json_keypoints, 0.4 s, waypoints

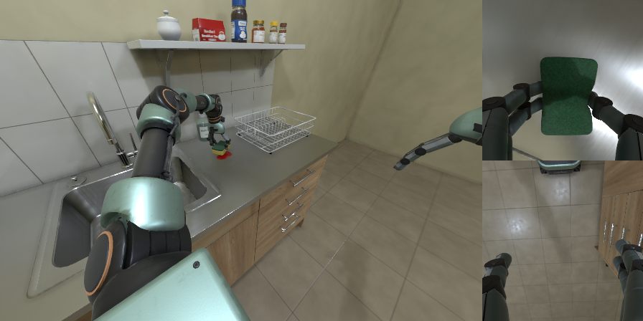R 613 4 246, 0 0 -100, 0 100 0, 126, tips 0 -75 146, 12 74 147, -12 74 147. L 488 726 55, 16 7 -99, 44 -90 1, 48, tips 0 36 145, 12 -29 146, -12 -29 146. Camera 109 72 472, 51 65 -57, 78 -62 0
{"right": {"points": [612.8, 4.5, 366.0, 612.5, -68.7, 246.2, 612.6, 77.4, 245.9], "thumb": [0.0, -74.9, 145.6], "index": [11.5, 73.6, 146.7], "middle": [-11.5, 73.6, 146.7]}, "left": {"points": [468.7, 718.3, 173.1, 502.5, 695.9, 55.1, 473.0, 756.9, 54.6], "thumb": [0.0, 36.0, 145.2], "index": [11.5, -28.8, 146.1], "middle": [-11.5, -28.9, 146.1]}}

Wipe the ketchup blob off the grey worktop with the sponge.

{"right": {"points": [612.4, 4.4, 365.5, 612.1, -68.9, 245.6, 612.2, 77.2, 245.4]}, "left": {"points": [461.7, 745.5, 155.0, 492.4, 731.8, 36.8, 468.0, 779.0, 36.9], "thumb": [0.0, 30.9, 144.5], "index": [11.5, -25.7, 145.6], "middle": [-11.5, -24.8, 145.3]}}
